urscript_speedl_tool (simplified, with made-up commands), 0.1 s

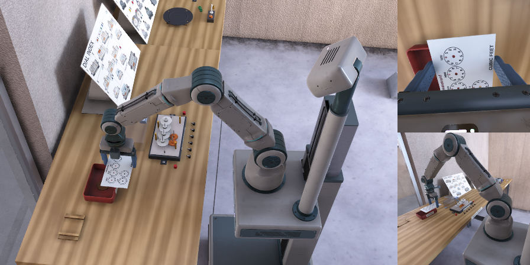R -266 1406 1078, 1 100 0, 99 -1 -11, 96. Base. Camera 1489, 1 75 66, 100 -2 0

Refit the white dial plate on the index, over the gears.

speedl(in_tool([0.205, 0.125, -0.025, 0.02, 0.00, -0.05]), a=5)
rq_move(47)
set_base([0.000, 0.000, 0.00])
